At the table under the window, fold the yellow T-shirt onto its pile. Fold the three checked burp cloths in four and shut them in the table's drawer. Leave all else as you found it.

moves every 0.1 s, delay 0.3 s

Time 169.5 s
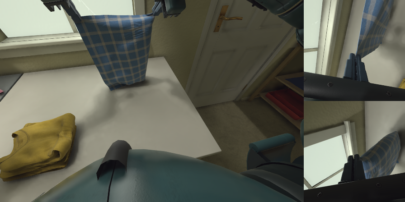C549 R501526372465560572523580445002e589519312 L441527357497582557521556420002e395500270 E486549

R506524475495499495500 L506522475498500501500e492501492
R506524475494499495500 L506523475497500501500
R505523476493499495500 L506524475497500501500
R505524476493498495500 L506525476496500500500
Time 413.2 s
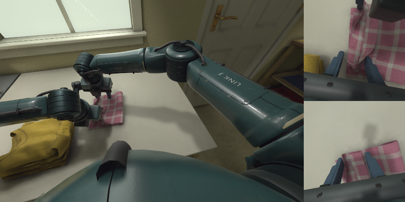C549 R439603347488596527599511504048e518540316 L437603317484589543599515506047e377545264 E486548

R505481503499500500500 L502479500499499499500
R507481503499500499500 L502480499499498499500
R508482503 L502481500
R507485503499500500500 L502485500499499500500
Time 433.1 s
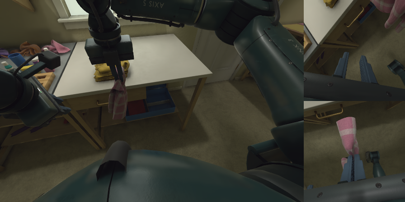C549 R471562325499600507597499523003e546518321 L434566302487585551566545440026e370527250 E486548

hold
hold
hold
R505500502 L500506505501502502500
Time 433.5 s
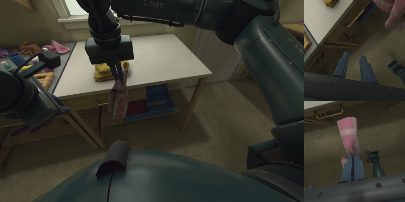C549 R471562325499600507597500523003e546518321 L434566302487585550566545440026e370527250 E486548

R510501504 L501514512502505504500
R515502507 L502521518503508506500
R517502509499501500500 L503525522504510507500
R519502509 L503528524504511508500
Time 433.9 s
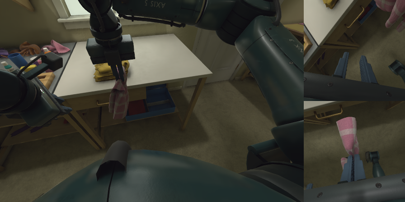C549 R472562326499600507597499523003e547518321 L434568303487585552564547439026e370527251 E486548

R519502509 L503528525504511508500
R518502510 L503527524504511508500
R518503509499500500500 L503527524504510508500
R517503509 L504527524503508506500
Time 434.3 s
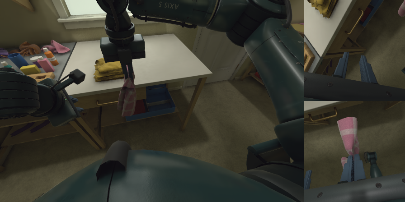C549 R479563329499600506598500522003e554519321 L435579313486580558549556434026e372533256 E486548

R517503509499500499500 L505527524502506505500e511511516
R516503509498500499500 L505527524502504504500e512510517
R516504509 L506527525502504504500e512510517
R516505510 L506527525502505504500
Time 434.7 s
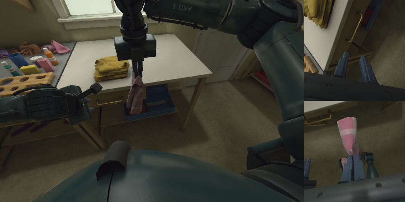C549 R487564333498600505598500522003e561521321 L437590323486576563534564431026e375539261 E486548

R516506510499500499500 L506526525502505505500
R515506509498500499500 L505527524501504504500
R515505509 L504527524501504504500
R514506509499500500500 L502527524501504504500
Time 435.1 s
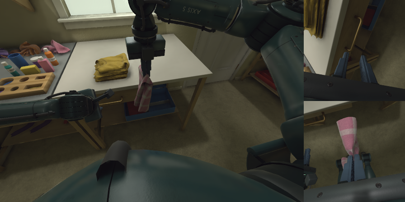C549 R494566337499600503598500522003e567523321 L439602334485573566525568431026e380543268 E486548

R514506509 L500526524501504503500
R513507509499500499500 L498523522501502502500
R511506508 L497520519
R508505506 L498515514
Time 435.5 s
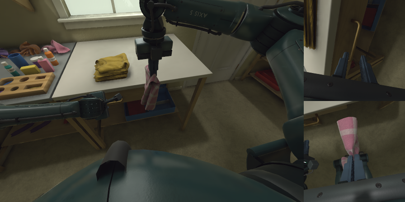C549 R500568341500600501598500522003e572525320 L441614344485571568517570431026e386549274 E486548

R506503504 L498510510
R503502501 L499505505
hold
R500500500 L500500500
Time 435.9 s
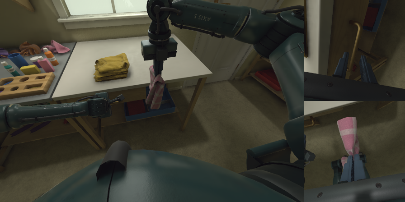C549 R504571344500600500598500522003e575526319 L440621352484571569515571431026e390554276 E486548

hold
hold
hold
hold
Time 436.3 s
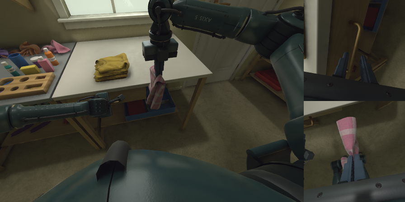C549 R505571344500600500598500522003e575527319 L440622353484571569515571431026e390555277 E486548

L500500501
hold
hold
hold
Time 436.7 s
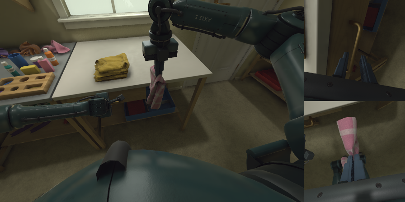C549 R505571345500600500598500522003e575527319 L440622353484571569515571431026e390555277 E486548

hold
hold
hold
hold
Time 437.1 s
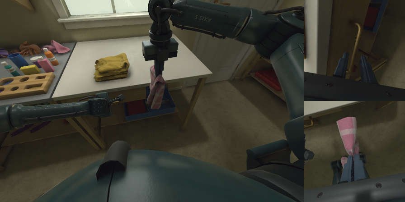C549 R505571344500600500598500522003e575527319 L440622353484571569515571431026e391555277 E486548

hold
hold
hold
hold
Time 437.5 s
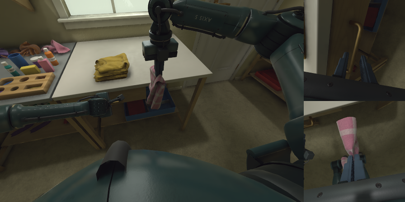C549 R505571344500600500598500522003e575527319 L440622353484571569515571431026e391555277 E486548

hold
hold
hold
hold
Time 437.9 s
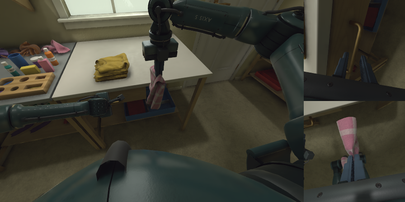C549 R505571344500600500598500522003e575527319 L440622353484571569515571431026e391555277 E486548

L500502502
L499504504
L499504504e502500502
L499504504e502499502
L499504504e502500502
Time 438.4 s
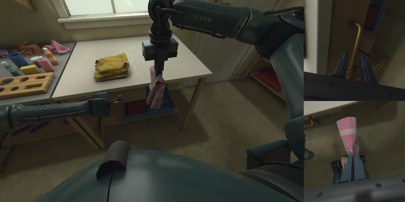C549 R505571344500600500598500522003e575527319 L440623354484571569515571431026e391555277 E486548

L499504504
L499504504
L499504504
L500504504
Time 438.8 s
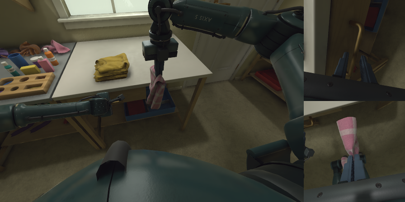C549 R505571344500600500598500522003e575527319 L439624355484571569515571431026e392555278 E486548

L500504504
L499504504
L499504504
L499504504
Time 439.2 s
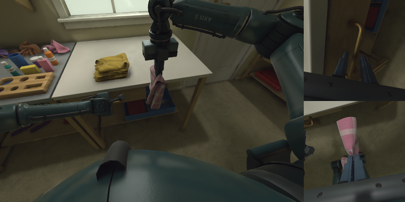C549 R505571344500600500598500522003e575527319 L439626357484571569515571431026e393556278 E486548

L499504504
L499504504
L500504503
L500502502
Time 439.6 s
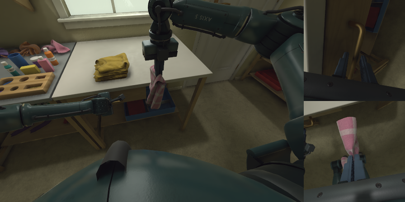C549 R505571344500600500598500522003e575527319 L439628359484571569515571431026e394557279 E486548

hold
hold
hold
L500500500501500500474
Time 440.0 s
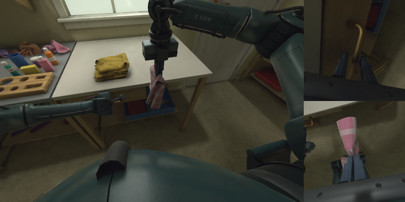C549 R505571344500600500598500522003e575527319 L439629360484571569515571431026e395558279 E486548

hold
hold
hold
hold
hold
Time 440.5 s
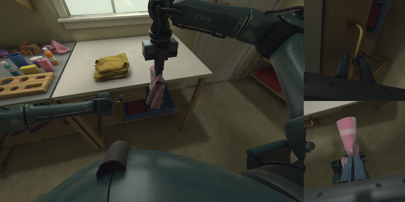C549 R505571344500600500598500522003e575527319 L439629360484570569515571431016e395558279 E486548

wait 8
L500499499
L501498493
L503498485499501500500
L504498476
L505498471
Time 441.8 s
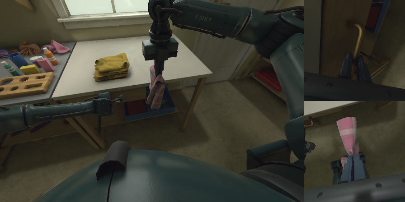C549 R505571344500600500598500522003e575527319 L439629359484570569516571431011e394558279 E486548

L505498470
L505498470
L505498470
L504498470
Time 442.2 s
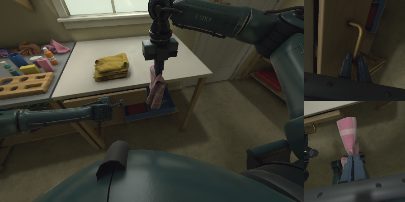C549 R505571344500600500598500522003e575527319 L441629351485571569516571431011e392559276 E486548

L504497470
L504497470
L504497470
L503497470
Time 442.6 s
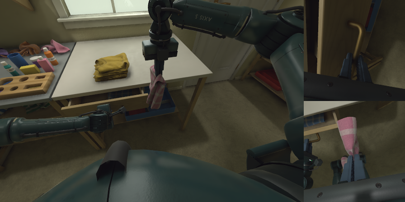C549 R505571344500600500598500522003e575527319 L443629339485571569516571431011e389560273 E486548

L503497470
L503497470
L503497470500499501500
L504497470
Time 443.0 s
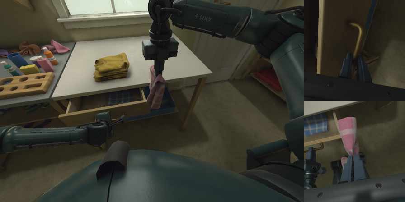C549 R505571344500600500598500522003e575527319 L446629328486571569516570431011e387563270 E486548

L504497470500498501500
L504498470
L505498469
L505498469
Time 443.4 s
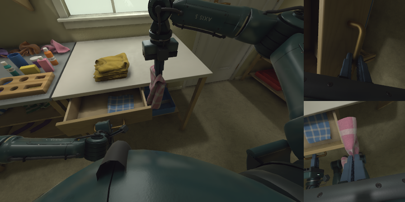C549 R505571344500600500598500522003e575527319 L448629317486571569516571431011e386566268 E486548

L505498469
L506498471
L505498473
L505498477
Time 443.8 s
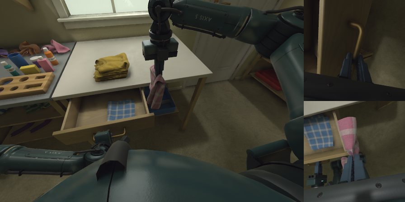C549 R505571344500600500598500522003e575527319 L451629306485570569516571431011e387570266 E486548

L504498482
L503498487
L502498491
hold
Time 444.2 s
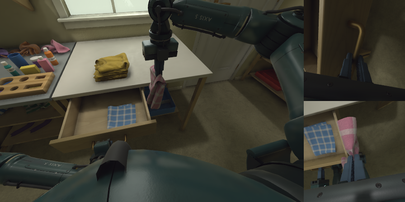C549 R505571344500600500598500522003e575527319 L453629297484570569516571431011e388574264 E486548

hold
hold
R500506500
R499514500
R499522501
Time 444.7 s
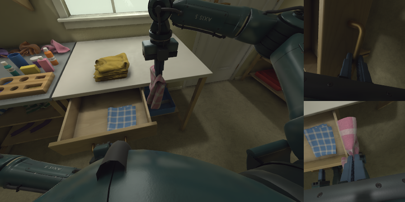C549 R505571344500600500598500522003e575527319 L453629295484570569516571431011e389575264 E486548

R499525502500501501500
R499524502
R499521502
R497517501501500499500
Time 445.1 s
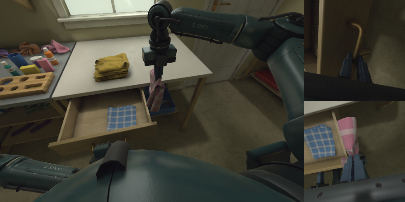C549 R504578345500600500598500522003e575529319 L453629295484570569516571431011e389575264 E486548

R494514501
R488510498501500498500
R481508496
R475507494501500498500
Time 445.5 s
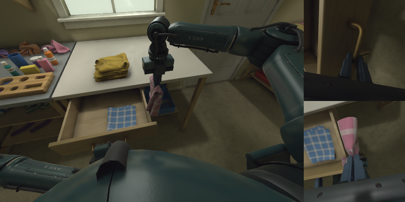C549 R503586346500600500598500521003e575533320 L453629295484570569516571431011e389575264 E486548

R474508493501500498500
R475508493500500498500
R477509494500500498500
R479511495
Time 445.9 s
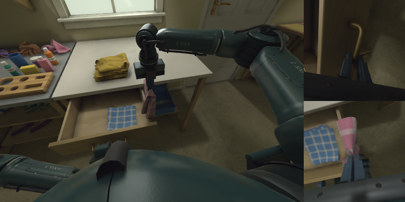C549 R495590344503600501598497521003e567535322 L453629295484570569516571431011e389575264 E486548

R480512495501500499500
R481513495501500499500
R481514495501500498500
R482515495
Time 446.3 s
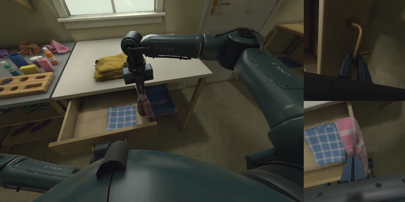C549 R485595342506600501598494521003e557537323 L453629295484570569516571431011e389575264 E486548

R482515496501500498500
R482514496
R481515495
R482515495500500499500
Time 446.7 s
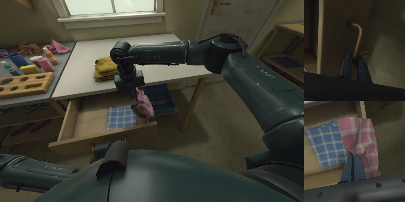C549 R477601340508600502597492521003e548539323 L453629295484570569516571431011e389575264 E486548

R482515496
R483515496501500499500
R483516496501499499500
R483516496501499499500
